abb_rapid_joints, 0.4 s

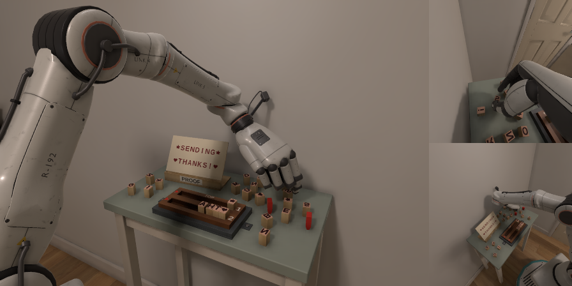R joints -17 25 90 -71 88 121, 697 6 874, 39 -11 -91, -25 -97 1, 16, tips 22 40 177, 22 93 178, 9 62 105, -14 57 93, -30 55 84. Torso joints 352. Base. Camera 115 -397 1238, 60 73 -33, 77 -64 -3
MoveAbsJ [-16.8,25.4,90.0,-71.3,87.9,120.9], vmax, fine, tool0;
g_MoveTo 15.9;
Set_thumb [21.6,40.4,176.6];
Set_index [22.0,93.4,178.2];
Set_middle [8.5,61.8,104.9];
Set_ring [-14.5,56.9,93.3];
Set_little [-30.0,55.4,84.2];
Set_torso [352.2];
Set_base [0.0,0.0,0.0];

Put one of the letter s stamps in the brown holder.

MoveAbsJ [-16.9,25.8,90.6,-71.2,87.0,122.1], vmax, fine, tool0;
g_MoveTo 12.6;
Set_thumb [21.2,42.0,176.1];
Set_index [21.5,90.1,177.6];
Set_middle [8.8,62.2,104.9];
Set_ring [-14.4,57.0,93.0];
Set_little [-30.1,55.5,83.9];
